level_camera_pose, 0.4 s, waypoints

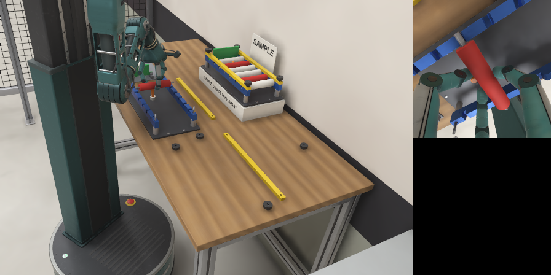R -156 673 1311, 4 100 -8, -56 -4 -82, 34, tips 0 -25 152, 24 14 155, -21 12 152. Base. Camera 756, 4 57 82, 100 -7 0
R461668578504600492444496418034t500500500i500500500m500500500 B500500500

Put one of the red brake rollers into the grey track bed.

R460674578504600491444495418020t500505498i489494496m506496498 B500500499
